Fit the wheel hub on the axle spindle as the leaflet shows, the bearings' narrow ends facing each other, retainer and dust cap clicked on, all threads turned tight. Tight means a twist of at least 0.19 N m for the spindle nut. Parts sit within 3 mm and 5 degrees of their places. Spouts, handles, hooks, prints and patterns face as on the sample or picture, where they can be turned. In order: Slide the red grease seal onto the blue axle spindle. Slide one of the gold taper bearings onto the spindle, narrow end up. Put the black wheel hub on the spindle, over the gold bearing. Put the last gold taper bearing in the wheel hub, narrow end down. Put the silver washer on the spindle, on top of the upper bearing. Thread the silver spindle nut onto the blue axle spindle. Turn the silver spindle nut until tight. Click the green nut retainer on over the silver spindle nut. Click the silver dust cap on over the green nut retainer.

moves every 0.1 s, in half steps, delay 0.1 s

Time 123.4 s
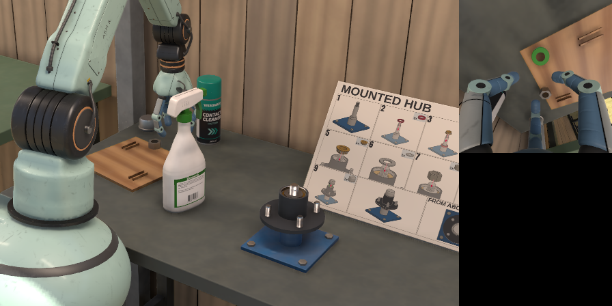C526 R467695693500600500401500514062t500461647i534519647m467520647e448575632

R441526547502494500500
R466534527
R490538508500498500500
R500524500
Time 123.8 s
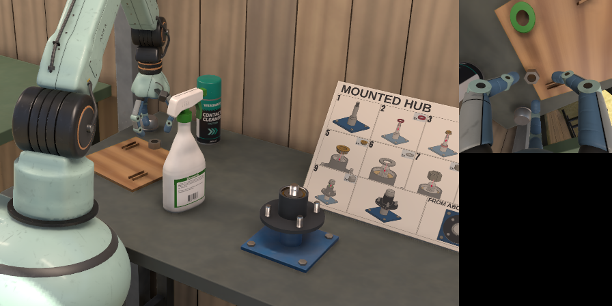C526 R455701703500600500400500510062t500461647i534519647m467520647e443581639

hold
hold
hold
R509512504500496500500
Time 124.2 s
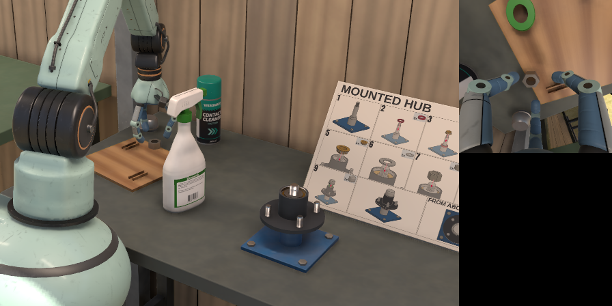C526 R455704703501600500400501509062t500461647i534519647m467520647e443583641

R517524508500494500500
R513528505500496502500
R505522503
R500514500
